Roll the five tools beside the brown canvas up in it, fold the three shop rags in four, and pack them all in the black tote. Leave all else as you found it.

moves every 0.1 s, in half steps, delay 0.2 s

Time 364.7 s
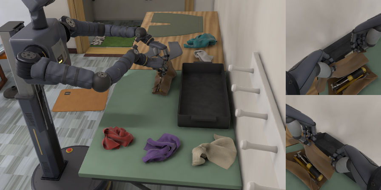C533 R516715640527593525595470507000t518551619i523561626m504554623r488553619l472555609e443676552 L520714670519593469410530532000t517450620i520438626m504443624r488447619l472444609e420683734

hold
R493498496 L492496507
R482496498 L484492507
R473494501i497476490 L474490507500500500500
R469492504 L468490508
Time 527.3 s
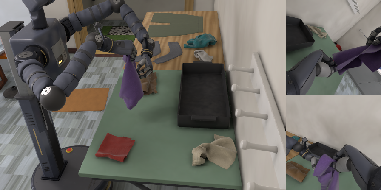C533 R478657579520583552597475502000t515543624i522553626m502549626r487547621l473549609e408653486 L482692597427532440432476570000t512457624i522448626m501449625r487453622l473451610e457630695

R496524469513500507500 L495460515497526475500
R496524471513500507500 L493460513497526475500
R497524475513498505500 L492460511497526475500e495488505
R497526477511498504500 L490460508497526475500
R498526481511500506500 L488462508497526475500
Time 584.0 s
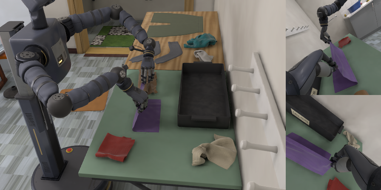C533 R482715556490599512599511489000t513544624i522550626m502548624r487547622l472549609e411662489 L488716621490595469506532595000t512453623i522449626m508444628r487453622l473451610e451645712

R439496510498502491500 L441500508508500500500
R443500506499502494500 L445504507506500499500
R452506506499502494500 L454508507506500501500
R464510507499500494500 L464514505504500501500
R472510504499500494500 L474514505502500500500
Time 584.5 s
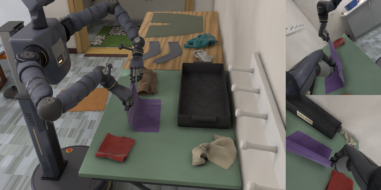C533 R467714558499599510599503487000t513544624i522550626m502548624r487547622l472549609e404663485 L473717623490596475506525597000t512453623i522449626m508444628r487453622l473451610e447639717

R485506501 L487510503
hold
L500500500
hold
hold
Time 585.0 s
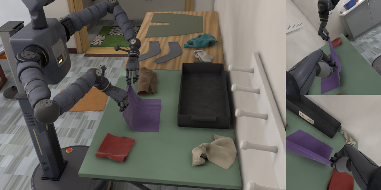C533 R464715559501599510599500487000t513544624i522550625m502548624r487547622l472549609e402665484 L470719623490597476506525597000t512453623i522449626m508444628r487453622l473451610e446639718

R515500497502500502500 L513502499
R529502496501500504500e513494505 L528504496498500500500
R544506493501500506500e522492511 L540508494
R553510493500500508500e526496514 L546510493496500501500
R555512491502498509500e525500516 L548512494496500501500
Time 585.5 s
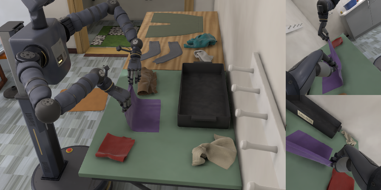C533 R469716558498599511599503487000t513544624i522550625m502548624r487547622l472549609e405664485 L475720623490596475506525597000t512453623i522449626m508444628r487453622l473451610e448642716

R555514493502498509500e525504516 L546514493496500501500
R553520493500500508500e530504521 L546516495494500501500
R551524492500498510500 L546522495492502498500
R549528492502498511500 L544526497492502498500
R549530492502498511500 L542526497494500501500
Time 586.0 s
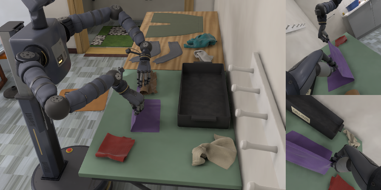C533 R482720556490599511599511488000t513544624i522550626m502548624r487547622l472549609e411664489 L486723621489595471506530595000t512453623i522449626m508444628r487453622l473451610e451648712

R546534493502498509500 L542528497494500501500
R542536493500498508500 L540530494492500498500
R540538492500500508500 L538532496490500498500
R540540494500500508500 L537534498490498498500
R538542496500498508500 L533536497490498498500
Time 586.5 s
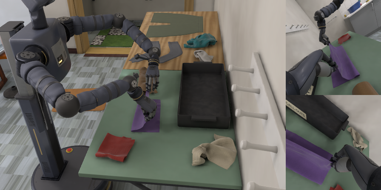C533 R494729554480597512597521490000t513545624i522550626m502548624r487547622l472549609e419667496 L498731619489593464508537593000t512453623i522449626m508444628r487453622l473451610e455659705

R532544494500498508500 L529536496490498498500
R526544495501500506500 L525536497492500498500
R521540496501500506500e517512526 L521534498494500499500
R515532497501500504500e516508522 L515528499494498499500
R511524498499500504500 L508522500
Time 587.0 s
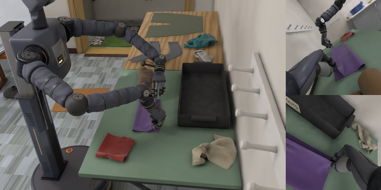C533 R503741553472595513595529491000t513545624i522550626m502548625r487547622l472549609e425672505 L506741618490589456507544589000t512453623i522450626m508444628r487453622l473451610e457671696

R504514501500500502500 L504510501
hold
hold
L500500500498500500500
L500500500
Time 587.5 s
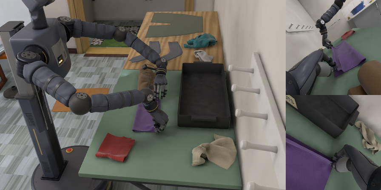C533 R505745553470594513595531491000t513545624i522550626m502548625r487547622l472549609e428674509 L508745618491589454507546588000t512453623i522450626m508444628r487453622l473451610e457675692

R500500500
hold
hold
R500500500 L504500499
R502500500 L511502498
R504500501 L513502499
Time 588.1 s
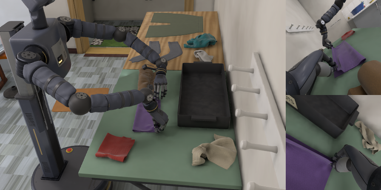C533 R505745552470595513595531491000t513545624i522550626m502548625r487547622l472549609e428674508 L508745618491588454507547588000t512453623i522450626m508444628r487453622l473451610e457676692

R504500499500502500500m503491495 L513502499498500500500t508466480i496522489
R504500499t506525487i497484493m502495497r500503500l500503500 L508500500t507476487i497515493m497512493r500496500l499497500
R505498497t503510496i499496498m501500499r500504500l500504500 L505500505t504493497i498505498m497507496r500494500l499495500
R507496497t501489501i498511500m500512501r501510500l500515501 L506498509t504514501i498490500m498493498r500486500l499488500
R511494496t501496501i499507501m501505501r500504500l500505500 L506496509t504507502i497492501m500502498r500495500l500495500
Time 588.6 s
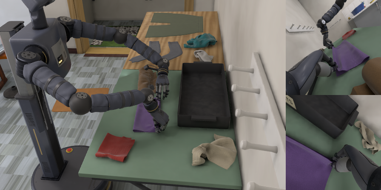C533 R506746552470594514595531490000t514544624i523549625m504549625r487549622l472551609e428674509 L511745618491588453507548588000t511453623i525452625m505444628r487451622l472449610e457677688

R513492497t502488501i498510498m501512501r500510500l500506499 L508492512t506517502i498484500m500496498r500491500l500491500
R515488497t501495500i499504499m500503500r500504500l501501499 L507488516t502507501i499493500m500498500r500497500l501496500
R515484497500500498500t500489500i499510500m500510500r500511500l500508500 L506484518502500500500t500512500i499490500m500489500r500491500l499489500
R513480499t500497500i500503501m500502500r500504500l500505500 L506482518t499502500i500499500m500496500r500496500l500496500
R511478498498500498500t500493500i500507500m500507500r500508500l500509500 L506480518t499506500i500495500m500494500r500493500l500493499
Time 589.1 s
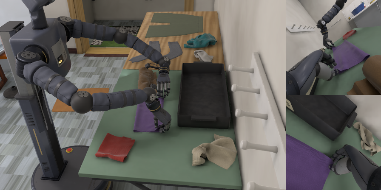C533 R509743551470595514595531490012t515533625i521560625m504561626r487560622l472561609e430673511 L513743621491588453507548588016t516468625i521437626m504439625r487439622l472437610e457676689

R511478498t500498500i500502500m500502500r500503500l500504500 L505480517502500500500t500502500i500498500m500498500r500496500l501497499
R509480498t500495500i500504500m500505500r500505500l500505500 L503482515t500504500i500497500m500497500r500496500l500496500
R506484499 L503486513t500502500m500498500
Ll500499500
hold
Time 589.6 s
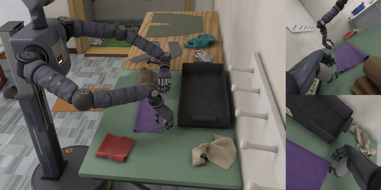C533 R512738551472595513595530490026t515527625i521567626m504567626r487568622l472570609e431671512 L514738625491589454507546588027t515474625i521432626m504432625r487431622l473429609e457673692

hold
R500500500500500498500
hold
hold
L498498500
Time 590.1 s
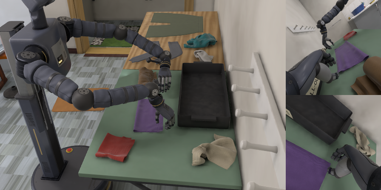C533 R513737551472595513595529490030t515524625i521569626m504570626r487570622l472572609e431671512 L514738626491589454507546588030t515476625i521431626m504431626r487430622l473428609e457673692

hold
hold
hold
R494488507500492498500t500498500i500502500m500501500r500501500l500502500 L499488506502500498500i500499500r500499500
R488476516499486496500t500497500i500503500m500503500r500503500l500503500 L497476514504498499500t500501500m500499500l500499500
R482462525498480491500t500496500i500504500m500504500r500504500l500504500 L496464520506494499500i500499500
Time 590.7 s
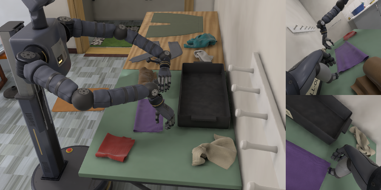C533 R512737551472595513595529491030t515524625i521569626m504570626r487570622l472572609e431671511 L514737626491589455507546589030t515476625i521431626m504431626r487430622l473428609e457673693

R479456532498474489500r500502500 L495456523506492499500t500502500i500499500m500499500r500499500l500498500
R479452532500472490500t500495500i500505500m500504500r500504500l500505500e490478479 L495452525506492499500i500499500m500499500
R479454532500474490500t500497500i500503500m500502500r500502500l500503500e492478482 L495454523506494499500i500499500m500499500r500499500
R481458531500476490500t500495500i500505500m500505500r500505500l500505500e495482487 L497458522504494499500i500499500
R482464527500478492500t500498500i500502500m500503500r500503500l500502500 L498464518504494501500i500499500m500499500r500499500l500499500
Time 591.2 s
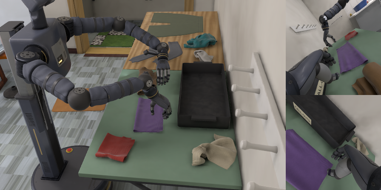C533 R507725559480598506597520514043t515518625i521576626m504575626r487576622l472578609e428666506 L513726633495591460502540592033t515477625i521429626m504429626r487429622l473426609e455661705

R486472519499482494500t500496500i500504500m500504500r500504500l500504500 L497472516504496501500
R491478514499486496500 L498478512504498501500
R494488509500492498500 L499486506502498500500
hold
hold
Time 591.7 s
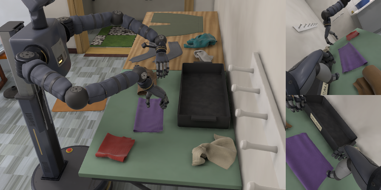C533 R504718564484599502595514528051t515514625i521580626m504580626r487580622l472583609e427664504 L512719636496593463498537593034t515477625i521428626m504428626r487428622l473426609e453656710

hold
R496502509500492498500
R492506519501482496500
R488510526501474496500
R486512530501468496500
R485514532503464495500
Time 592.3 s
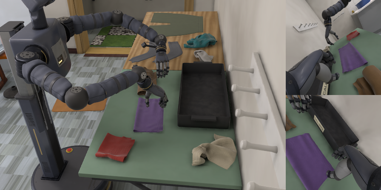C533 R503719567486599502592512537052t515514625i521580626m504580626r487580622l472583609e427665504 L513719637496593463498537593034t515477625i521428626m504428626r487428622l473426609e452655710

R485516532503464495500
R486518530501466494500
R488518528501466494500
R486520526503466495500
R486522526503464495500e504512509
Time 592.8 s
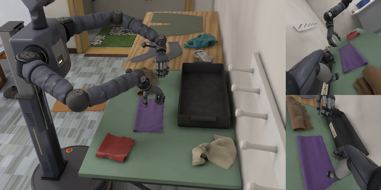C533 R499724575491600499576508565052t515514625i521580626m504580626r487580622l472583609e427669506 L513719637496593463498537593034t515477625i521428626m504428626r487428622l473426609e452655710

R487522524503464495500 Le500490498
R489522524503466495500
R487526524501466496500
R487528524501464496500
R487528524503464496500
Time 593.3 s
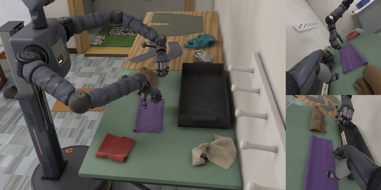C533 R497729581495600499554503584052t515514625i521581626m504580626r487580622l472583609e428672508 L513718636496593463498537593034t515477625i521428626m504428626r487428622l473426609e453654710

R487530522503464496500
R488536516501464496500
R494538511501468496500
R497540505500476498500
R498538502500484500500
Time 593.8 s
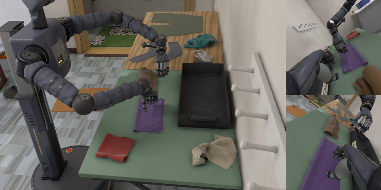C533 R493737587499600500523500597052t515514625i521581626m504580626r487580622l472583609e430679514 L513719637496593463498537593034t515477625i521428626m504428626r487428622l473426609e453654710

R498532500500490500500
R500526500
R500516500500498500500
hold
hold
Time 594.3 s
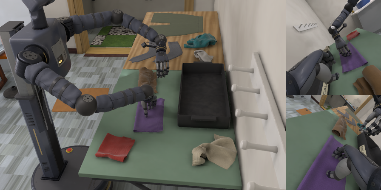C533 R493747588500600500509500600052t515514625i521581626m504580626r487580622l472583609e431684519 L513719637496593463498537593034t515477625i521428626m504428626r487428622l473426609e453654710

hold
Rm500500499
R500504500
hold
R500504500
R500506500
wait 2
R500508500
hold
Rt500501500i500500499m500500501
hold
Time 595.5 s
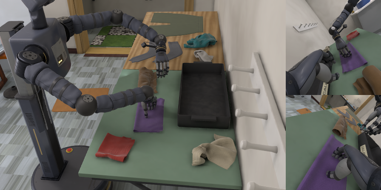C533 R493748588500600500508500600052t515513625i521580625m504580625r487580622l472583609e431685520 L512718637496593463498537593034t515477625i521428626m504428626r487428622l473426609e453654710

hold
Rt500502499i500498500m500499500r500498500l500498500
R498508498t500508499i500496500m500498500r500494500l500494500
Rt501519497i500491499m500495499l500494500
Rt502527495i500486499m500492499r500496500l500495500
Rt502520496i500489499m500493499r500496500l500496500
Rt501508499m500494500r500494500l500494500
Rt499498502i500497500m500496501r500493500l500493500
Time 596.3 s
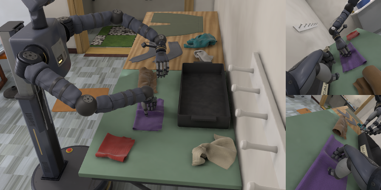C533 R493748588500600500508500600022t516534621i521569624m504573624r487574622l472576609e431685520 L512719637496593463498537593034t515477625i521428626m504428626r487428622l473426609e453654710

Rt499495502i500499500m500498501r500496500l500496500
R500506498t499490503i500504501m500502501r500502500l500502500
Rt499485502i500508501m500505501r500506500l500506500
Rt499486502i500508501m500505501r500506500l500506500
R498508500t499487501i500507501m500505501
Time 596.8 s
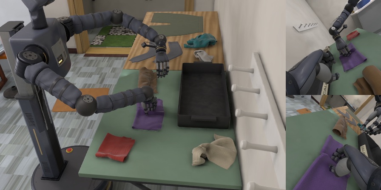C533 R493748588500600501508499600019t516534622i521566624m504569624r487568622l472570609e431685520 L512718637496593463498537593034t515477625i521428626m504428626r487428622l473426609e453654710

Rt500490501i500505501m499504501
Rt500491501i500504501
Rt500497501i500502501m500501501r500498500l500498500
R498508498t501508500i500497500m500499500r500495500l500495500
Rt502523495i500489498m500494499
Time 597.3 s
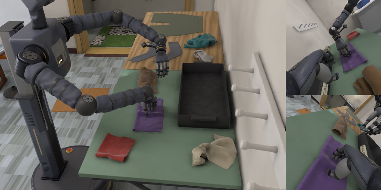C533 R493748588500600500508500600041t515518624i521574625m504574625r487574622l472576609e431685520 L512718637496593463498537593034t515477625i521428626m504428626r487428622l473426609e453654710

Rt503536488i500482495m500490497r500497500
Rt503528490i500484496m500491498r500496500l500497500
Rt501512496m500494499r500495500l500495500
Rt500500502i500496500m500497501r500494500l500494500
R500506500t499496503i500498501m500499501r500495500l500495500
